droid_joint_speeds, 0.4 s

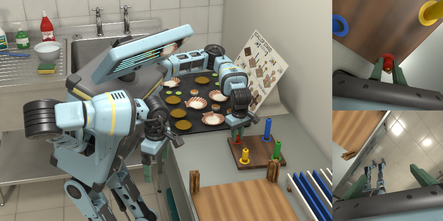R joints 12 134 32 124 136 -79 46, 333 -274 1190, 0 0 -100, 0 -100 0, 110. L joints 106 60 -93 115 85 -85 -159, 438 292 942, 0 0 -100, -56 -83 0, 23. Torso joints 458. Base. Camera 807 -1209 2092, -35 76 -55, 91 42 -1

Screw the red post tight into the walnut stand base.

[0.00, 0.00, 0.00, 0.00, 0.00, 0.00, 0.00, 0.00, 0.00, 0.00, 0.00, 0.00, 0.00, 0.00, -0.01, 0.66, 0.000, 0.000, 0.000, 0.000]
